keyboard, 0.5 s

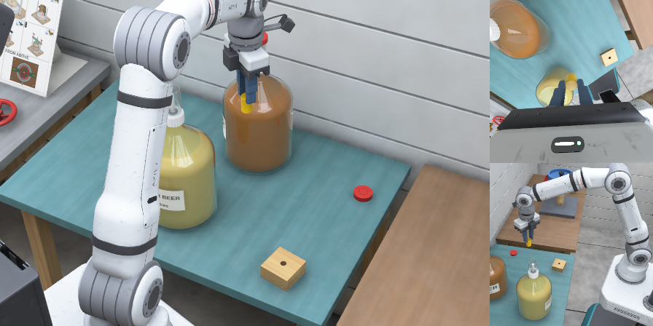R -7 1008 1344, 0 100 0, 46 0 -89, 23. Camera 1353, -1 67 75, 100 1 0

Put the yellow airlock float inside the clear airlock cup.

> a96 r59 w10 x2
